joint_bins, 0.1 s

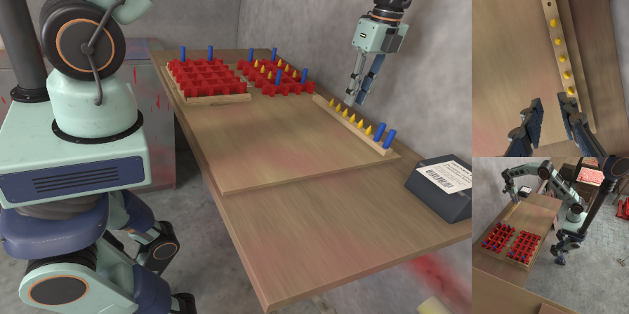R joints -7 45 -8 69 6 67 -92, 639 21 980, -1 0 -100, 100 0 -1, 26. Torso joints 362. Base. Camera 64 -506 1273, 35 73 -59, 93 -36 10

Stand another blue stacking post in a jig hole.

134 134 128 118 128 132 123 48 128 128 128 128
